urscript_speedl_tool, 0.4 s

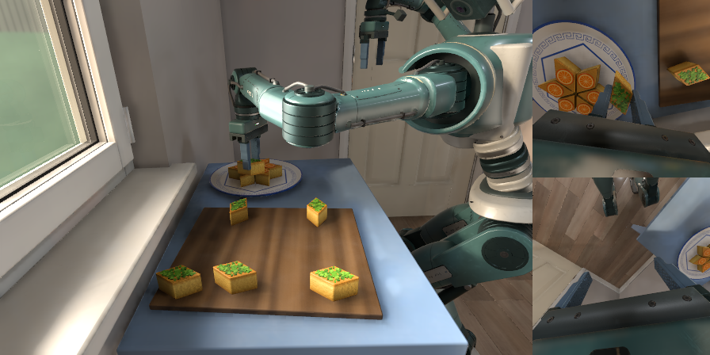R 338 95 1111, 0 100 0, -64 0 -77, 110. L -54 305 810, 0 100 0, -51 0 -86, 33. Base. Camera 1163, -2 40 92, 100 5 0

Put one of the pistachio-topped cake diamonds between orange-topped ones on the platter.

speedl(in_tool([0.000, 0.000, 0.000, 0.00, 0.00, 0.00]), a=5) # right
rq_move(0) # right
speedl(in_tool([-0.028, -0.035, 0.024, 0.00, 0.00, 0.00]), a=5) # left
rq_move(183) # left
set_base([0.000, 0.000, 0.000])
